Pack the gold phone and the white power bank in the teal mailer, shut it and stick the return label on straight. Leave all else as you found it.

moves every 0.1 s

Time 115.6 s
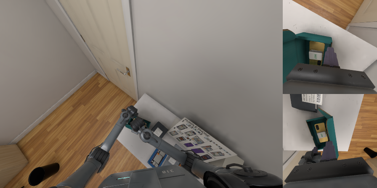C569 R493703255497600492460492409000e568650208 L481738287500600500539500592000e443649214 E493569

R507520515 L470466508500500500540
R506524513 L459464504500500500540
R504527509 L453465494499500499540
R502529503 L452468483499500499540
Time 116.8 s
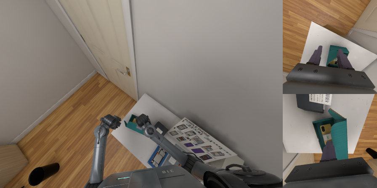C569 R501709260496600494460493409000e568650204 L450715264503600499539500592050e445648178 E493569

R535478463503500500540
R539485454503499499540
R539491455503500500540
R534508461502500500540
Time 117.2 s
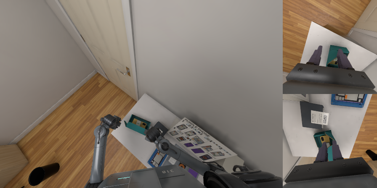C569 R518703242496600499460498408026e593644196 L450715265503600499539500592050e445648178 E493569

R527526467502500500531
R517529478502500500500
R511523487
R505513495501500500500
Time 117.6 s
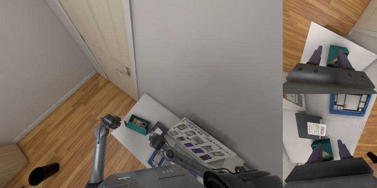C569 R525714233497600501460500408050e602638190 L450715264503600499539500592050e445648178 E493569

R501504498
hold
hold
hold
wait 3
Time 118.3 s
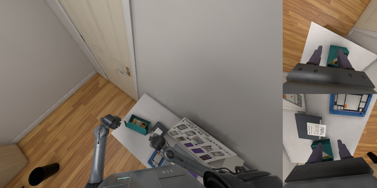C569 R525715233497600502460500408050e603638190 L450715264503600499539500592050e445648178 E493569

Le503501507
R500502500 L500502500e499501510
R500510500 L502510500
R499519501 L502518501
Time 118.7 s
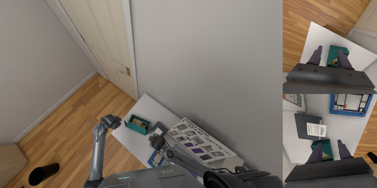C569 R525717233497600502460500408050e602638190 L451717265503600499539500592050e442648181 E493569

R499522500e485503488 L502522499
R498519502e485503490 L504519501500500499500
R495510509501500502500e487503492 L510511502499500497500
R493503516502500504500e487502492 L518503504498500495500
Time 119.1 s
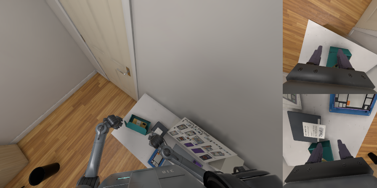C569 R523724235495600502461500408050e596640185 L453724265504600498539500592050e436649184 E493569

R490500516502500505500e487502491 L521499504498500494500
R487500514502500506500e486502492 L519499501498500494500
R484500511503502507500e487501491 L518501496497498493500
R483500508504505508500 L518502492497495492500
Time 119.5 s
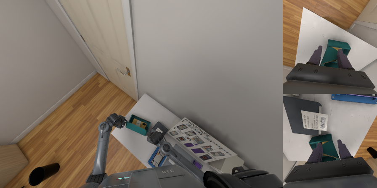C569 R518724241487599506459500409050e590640182 L461724265514599495538500593050e447649186 E493569

R483501504504511507500 L516502490497489493500
R484501502504517506500 L513501490498484493500
R485500501504521505500 L510501491499480494500
R488501500503522504500 L509501491499478495500
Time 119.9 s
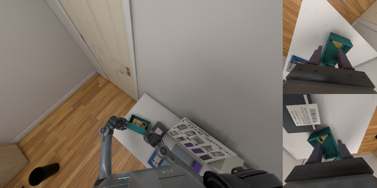C569 R511725243480597516439500421050e586640179 L467725261525597497516499599050e457647181 E493569

R492502502502517503500 L507502495499482497500
R497503505502511502500 L506503501500489498500
R501505509501505501500 L505505508500495499500
R504506511 L505506511
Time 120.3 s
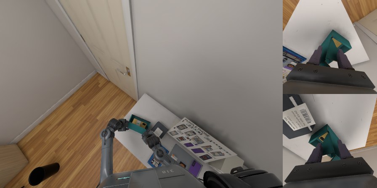C569 R509726244481596522425500433050e582640177 L470726261529596501497500600050e459646179 E493569

R505507513 L505507513
R505508512 L505508512
R505510511 L504510511
R505511511 L504511510
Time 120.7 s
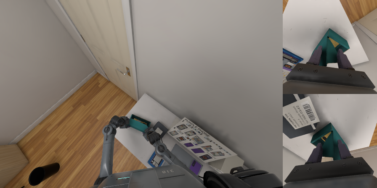C569 R512730249480596521426500433051e580641179 L472730267529596501497500600050e455648184 E493569

R505512510 L504512510
R506513509 L503513510
R508515509 L501513512
R510514508 L499513512
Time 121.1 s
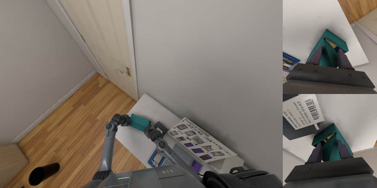C569 R514735253480596521426499433051e579643181 L473735271529596500497501600050e452649190 E493569

R510514507 L498514512
R509513507 L499514510
R506509504 L499509506
R503503501 L499503502
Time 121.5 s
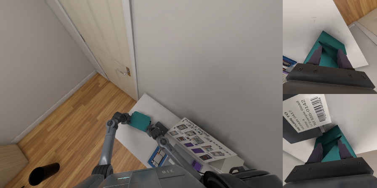C569 R517739256480595522426499433051e579643183 L473740275530596500497501600051e450650195 E493569

R501497497 L498496499
R500490495 L498492496
R500482497 L499494496
R502474502 L500498499
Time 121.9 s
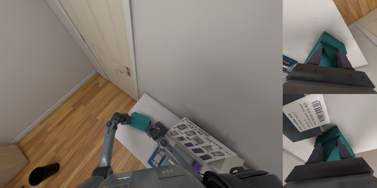C569 R517735254480596522426500433050e580642181 L472737273529596501497500600050e451650193 E493569

R505466506
R507461508
R504461511499498499500 L500500500
R498466513497494496522
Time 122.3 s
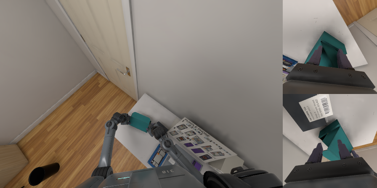C569 R519719258481596521426500432050e584641179 L472737274529596501497500600050e451650193 E493569

R485480518495487493500
R475494521493481490500
R471500521492479488500
R474500519492480488500
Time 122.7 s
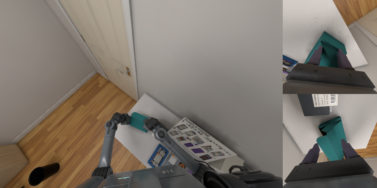C569 R510714266491599508446502416072e578648198 L472737273529596501497500600050e451650193 E493569

R481500515493485491500
R487499510495490495500
R493500504498495498500
R498500501
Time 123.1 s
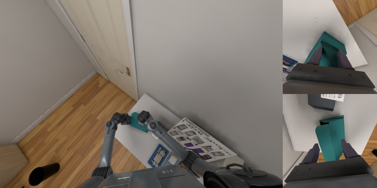C569 R504714271500600500461500408072e570650209 L472737274529596501497500600050e451650193 E493569

hold
hold
hold
R501512500
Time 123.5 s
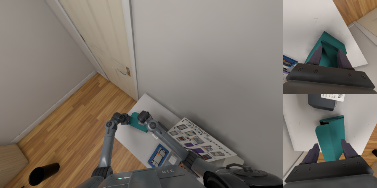C569 R504714271500600500461500408072e570650209 L472737274529596501497500600050e451650193 E493569

R502522500
R501522500
R500517501
R501515503
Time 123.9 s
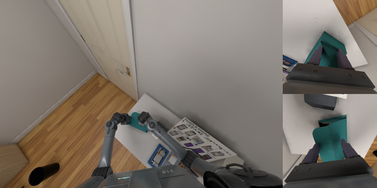C569 R505724271500600500461500408072e569650209 L472737273529596501497500600050e451650193 E493569

R502514504
R502514505 L498497502500503501500
R502513505 L496495504500508502500
R501510502 L497497507501515504500
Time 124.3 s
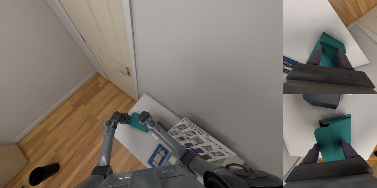C569 R505729273500600500460500408072e567650211 L471736275527596499505500600050e450650194 E493569

R500506499 L499501508501521506500
R499504497 L500503509501522506500
R499504497 L499504508501521506500
R499504496 L499510505501514504500
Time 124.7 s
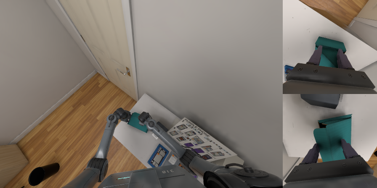C569 R505731272500600500461500408072e567650211 L471738278517598493536500593050e443650203 E493569

R499504496 L500517503501507502500
R498504497 L500519500
R498504496 L500514500
R498506495 L500508499
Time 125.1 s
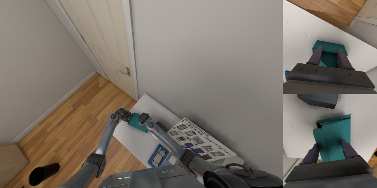C569 R504733271500600501460500408072e567650211 L471744279516599493540500592050e439650208 E493569

R497510493
R497512491
R497511491
R498511494
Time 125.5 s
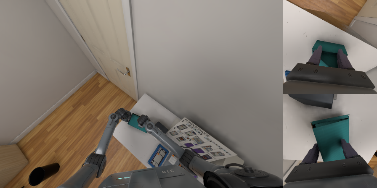C569 R503737268500600500460500408073e567650211 L471744279516598493540500592050e440650208 E493569

R499510497
R501509501
R503508504
R504508506
